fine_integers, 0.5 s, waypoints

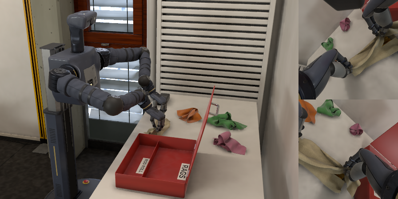R 502 42 863, 1 0 -100, 100 9 1, 0, tips 16 32 123, 22 46 124, 4 45 124, -12 51 121, -28 49 109. L 455 208 871, 2 0 -100, -100 9 -2, 0, tips 14 -38 125, 21 -50 125, 4 -51 125, -13 -47 122, -27 -48 109. Base. Camera 1031 -1624 1747, -31 87 -38, 94 33 0
50152,4196,86259,21139,23196,151,0,1588,3240,12286,2239,4623,12417,389,4470,12445,-1221,5076,12105,-2785,4885,10940,45550,20810,87110,-21048,23073,-260,0,1400,-3783,12499,2136,-4957,12542,433,-5052,12540,-1262,-4670,12164,-2713,-4849,10944,0,0,0

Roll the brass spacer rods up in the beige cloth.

51358,4395,86557,20627,23719,32,0,1590,4139,12088,2003,3829,12086,436,4196,12294,-1222,4975,12103,-2784,4879,10940,49774,21070,89972,-20638,23654,-35,0,1668,-5590,11863,1984,-3868,12131,427,-4595,12323,-1261,-4735,12163,-2749,-4930,10941,2,0,1
